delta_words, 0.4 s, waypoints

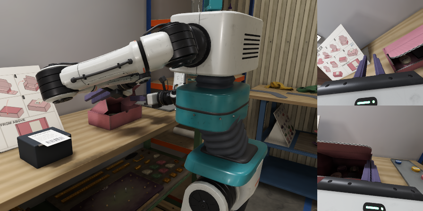R -121 264 1110, -80 16 57, 59 5 81, 2. L -269 221 905, -80 46 38, 58 46 67, 23. Base. Camera 361, 0 26 97, 100 -1 0

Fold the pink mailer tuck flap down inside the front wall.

R down 1 tipaway 0 close 2 L right 19 up 57 away 26 tipnear 25 cw 19 tipleft 2 open 32 B500500500
